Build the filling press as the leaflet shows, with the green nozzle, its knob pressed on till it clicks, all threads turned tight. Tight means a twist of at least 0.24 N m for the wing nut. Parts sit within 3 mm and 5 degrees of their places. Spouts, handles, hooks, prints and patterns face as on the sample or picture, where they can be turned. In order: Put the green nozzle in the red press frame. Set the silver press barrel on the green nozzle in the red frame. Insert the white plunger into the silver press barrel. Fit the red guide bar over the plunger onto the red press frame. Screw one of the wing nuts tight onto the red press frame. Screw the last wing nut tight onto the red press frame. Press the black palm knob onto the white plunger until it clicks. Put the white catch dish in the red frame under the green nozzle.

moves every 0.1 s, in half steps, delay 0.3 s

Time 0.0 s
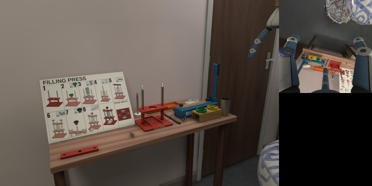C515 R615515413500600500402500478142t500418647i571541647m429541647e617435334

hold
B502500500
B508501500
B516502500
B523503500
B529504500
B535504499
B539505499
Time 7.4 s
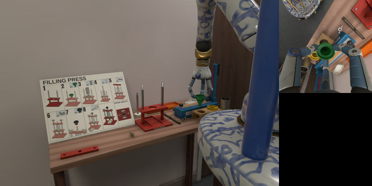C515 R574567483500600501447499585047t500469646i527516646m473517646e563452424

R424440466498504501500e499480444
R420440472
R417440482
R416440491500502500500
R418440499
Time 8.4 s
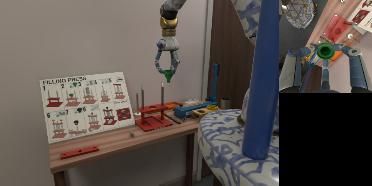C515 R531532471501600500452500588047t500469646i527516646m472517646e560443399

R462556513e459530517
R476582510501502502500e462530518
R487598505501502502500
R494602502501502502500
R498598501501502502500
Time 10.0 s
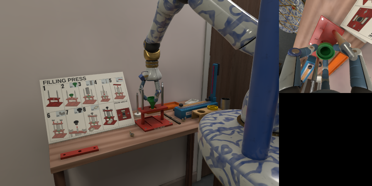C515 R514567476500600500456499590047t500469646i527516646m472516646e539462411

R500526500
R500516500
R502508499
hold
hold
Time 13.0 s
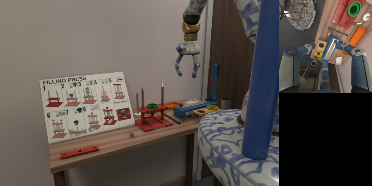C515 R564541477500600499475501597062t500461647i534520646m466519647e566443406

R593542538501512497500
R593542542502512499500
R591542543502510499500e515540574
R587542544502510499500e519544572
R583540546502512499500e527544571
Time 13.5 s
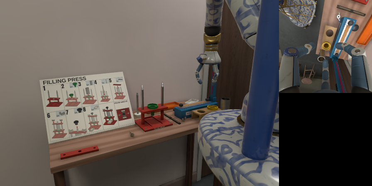C515 R588553486500600499485501599062t500461647i534520646m466519647e567448420

R567540538502510499500
R547540526502506499500
R525540514
R509538505
R500522500
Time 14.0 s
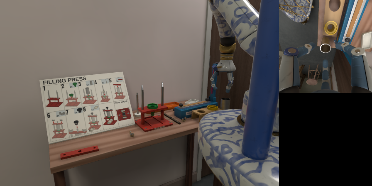C515 R612566498500600499496501600062t500461647i534520646m466519647e575461442

hold
hold
hold
R499518503t500501500m501500500
R501538502t500505499i495497499m506497499
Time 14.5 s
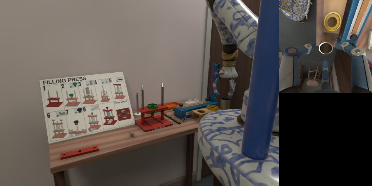C515 R614572499500600500496500600062t500461647i534520646m466519647e576464444

R501552502t500502500i499499500m501499500
R503558501
R501556502e502534525
R500548500m499501500
R500536500
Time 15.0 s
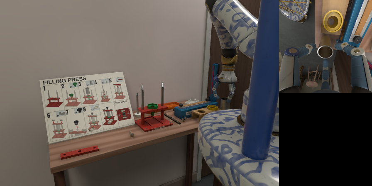C515 R614579500500600500496500600056t500464646i531518646m469518646e576467447

R500522500
R500510500
hold
hold
hold
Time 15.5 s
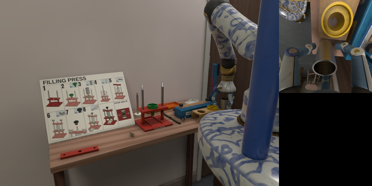C515 R614591500500600500496500600059t500463647i532519646m467519647e577474452

Rt500505500i496498500m504498500
hold
Rt500505500m504497500
Rt500505500i496498500m504497500
Rt500505500i496498500m504497500
Rt500505500m505498500
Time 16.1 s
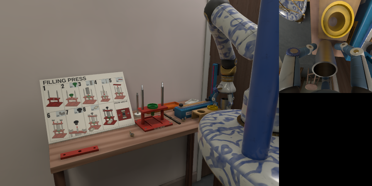C515 R614592500500600500496500600052t500467647i529517646m470517647e577474453

Rt500503500i496498500m505498500
Rt500502499i500499500m501499499
Rt500506498i493496498m507495497
Rt500511496i487493495m513492494
Rt500514495i483490493m517490493
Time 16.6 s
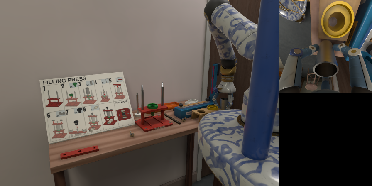C515 R614592500500600500496500600043t500472647i526515647m474515647e577474453

Ri484491493
R500488500m516490493
R500468500
R497446499
R494426496
R485414491
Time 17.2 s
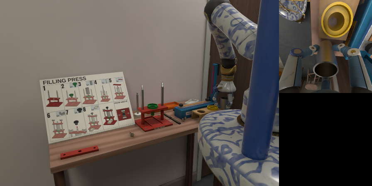C515 R614590500500600500496500600040t500473647i525515646m475514646e577474452

R474406485498498501500e477450449
R458410476498494501500e471450440
R442420468500492500500
R430434460500490500500
R420448457498490501500
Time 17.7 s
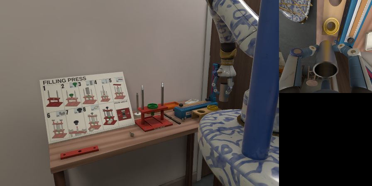C515 R608565496500600500494500600040t500473647i525515646m475514646e572459438

R414456457497490499500
R410456459497488499500
R409456461498488501500
R408458466498488501500e491480441
R408458470498488501500e492484447
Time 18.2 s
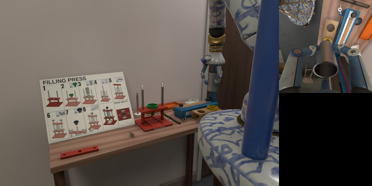C515 R589552486500600501486499599040t500473647i525515646m475514646e568448421

R406458476500488500500e495488457
R406458480500488500500
R405456485498490501500
R403456490499490503500
R402458492501488502500
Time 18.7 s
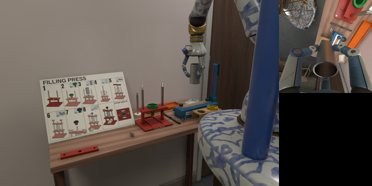C515 R563540477501600501474500597040t500473647i525515646m475514646e566442405

R403460496500488500500
R403460501498488501500e458520502
R406476503499488503500
R415500504501490502500
R431534504500492500500i485490494
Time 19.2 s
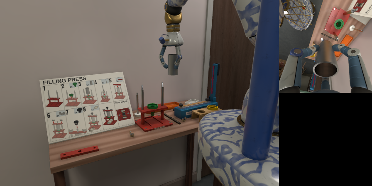C515 R536528475501600500464500593040t500473647i524515646m475514646e561443400

R448568504501494502500
R467590505501496502500
R484600502
R494604500e466532516
R500598500e467532515
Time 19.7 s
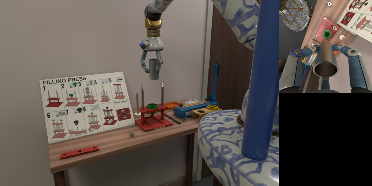C515 R515539476501600500456500590040t500473647i525514646m475514646e547453405

R502580499e476526514
R504558500
R504534498
R502512499
hold
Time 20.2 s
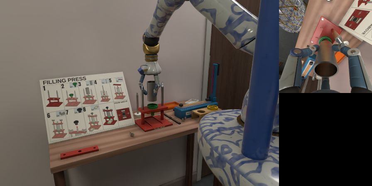C515 R514562476501600500456500590040t500473647i525514646m475514646e539460409

hold
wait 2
R500504500
R501508497
R501508497
R500508500
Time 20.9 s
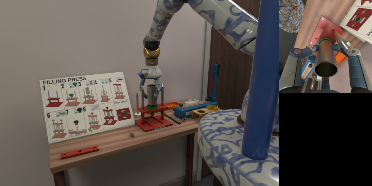C515 R514565476500600500456500590040t500473647i525514646m475514646e538461410

R500510500
R500510500
hold
R502500499
Ri485490493m515490494
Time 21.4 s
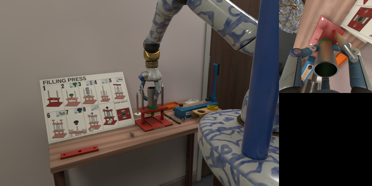C515 R514568476500600500456500590040t500473647i525514646m475514646e538462411

hold
hold
R501500497500498500500t500507498i492495497m508495498
R501500497500496500500t500501500i500500501m501500500
R500498500500498500500t500499500i501500500m500501500
R500496500500502500500t500498500i501501500m499501500
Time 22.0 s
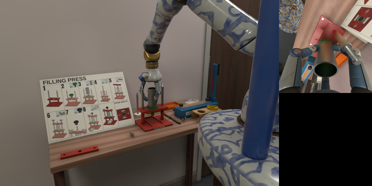C515 R515569476500600500456500590040t500473647i525514646m475514646e538463411

R500480500t500498499i502501499m498501499
R500458500500502500500t500498499m498501499
R500438500t500494500i505503500m495503500
R500428500i504502500m496502500
R498432505500504500500e514484486
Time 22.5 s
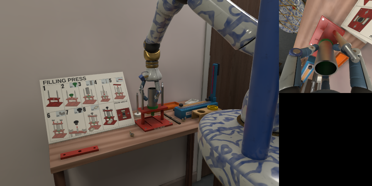C515 R515567476500600500456500590045t500470647i527516646m473516647e538461410

R492444512500510500500e502496495
R476464531500514500500
R464484554500520500500
R452506569500522500500
R451518572500520500500
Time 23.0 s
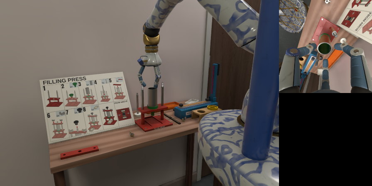C515 R514549477500600501459499591055t500464647i531518646m469518646e542456407

R469516545500512500500
hold
R500500500
hold
hold
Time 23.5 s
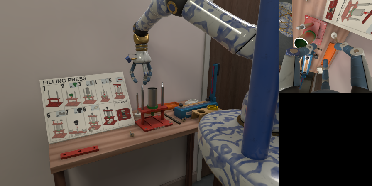C515 R503550492501600500476501597056t500464647i531518646m469518646e535470420

R502502499
R506508498497502499500e507498508
R511516495494502496500e517496521
R513520495494502496500e527492528
R509518496494502496500e535490533
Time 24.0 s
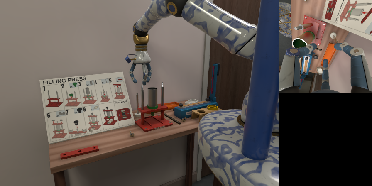C515 R503550492500600500476500597056t500464647i531518646m469518646e536470420

R505508496e540486535
R499498498500498500500e543484530
R494488500503498503500e543484526
R489482505504498505500e539486521
R490480506506498504500e530488516
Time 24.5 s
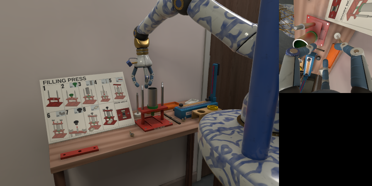C515 R505554491504600495477505597056t500464647i531518646m469518646e546467429

R491484506506500504500e521492509
R496492502e510496504
hold
hold
hold
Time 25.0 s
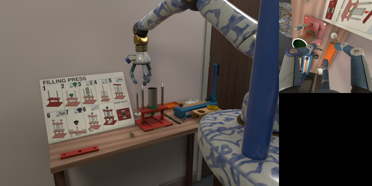C515 R503550492501600500476500597056t500464647i531518646m469518646e553464432

R489512515500504500500
R479526532500510500500
R470538543500514500500
R470540543500514500500
R478536531501510502500
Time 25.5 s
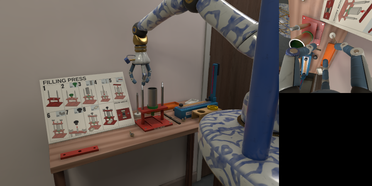C515 R501553496500600500480500598056t500464647i531518646m469518646e551469435

R489530515501506502500
R498516505
hold
hold
hold
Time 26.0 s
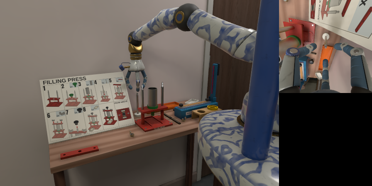C515 R496561503500600500488500599056t500464647i531518646m469518646e546481441

hold
R500510500t500503500i498499501m502499501
R499518498t500509500i494496501m507496501
R497522499t500512500i490494500m510494500
R499522498t500511500i489494500m511494500
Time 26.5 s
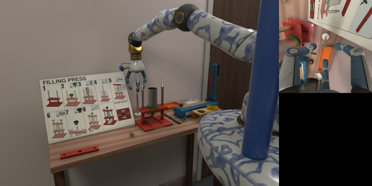C515 R496561503500600500488500599056t500464647i531518646m469518646e546481441

R500528500t500504499i494497498m505497498
R500532500t500502500i499499500m502499500
R500528500t500502499i498499499m502499499
R500522500t500507498i492496497m508495497
R500512500t500501500i499500500m501499500
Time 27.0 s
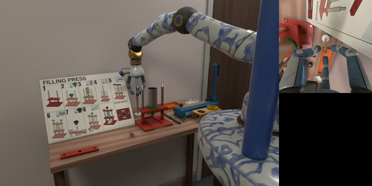C515 R495570502500600500488500599031t500477646i520512646m479512646e545484442

Rt500502500i498499500m502499500
Rt500505498i494496497m507496497
Rt500498501i501500501m499501501
Rt500500502i501500502m499501502
Rt500501502i501500503m500500503
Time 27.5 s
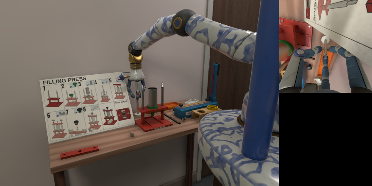C515 R495573502500600500488500599021t500482645i516510645m484509645e545485443

Rt500504500i498499501
Rt500506500i496498500m504497500
Rt500505500i495497500m505497500
Rt500505500m505497500
Rt500505500i495497500m505497500
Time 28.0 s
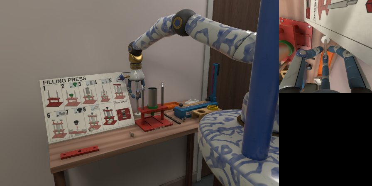C515 R495573502500600500488500599016t500485647i515508647m486508647e545485443

Rt500501500i495497500m501500500
Rt500502499i498499499m503498498
Rt500508495i491495494m511494493
Rt500513493i486492490m517490489
hold
R500496500
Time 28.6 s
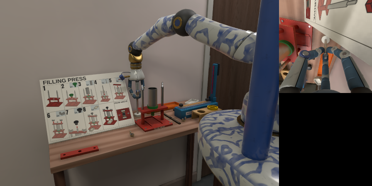C515 R495573502500600500488500599007t500489647i510506647m489506647e545485443

R500478500m515491491
R502456499500498500500
R502432499500494500500
R502414499500490500500t500512494i486492491m516490490
R503400497500488500500t500513493i484491490m518489489
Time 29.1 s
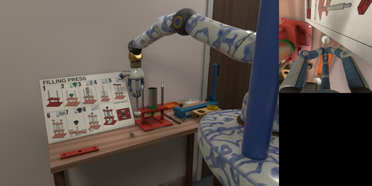C515 R495568502500600500487500599006t500490646i510505646m490506647e545483442

R507394491500486500500t500515492i482490488m520488487
R514394481500484500500t500516491i481489487m521488486
R522398469497484499500
R533410454497484499500
R542422440499484498500
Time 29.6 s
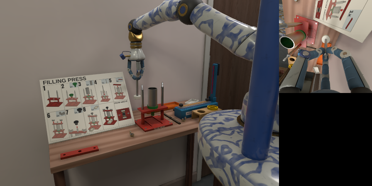C515 R497541500499600501475499597005t500490646i510505646m490506647e550472437

R552442427499484498500
R555462424497486499500
R548480433497488499500
R537496448498490501500
R520512470499494498500
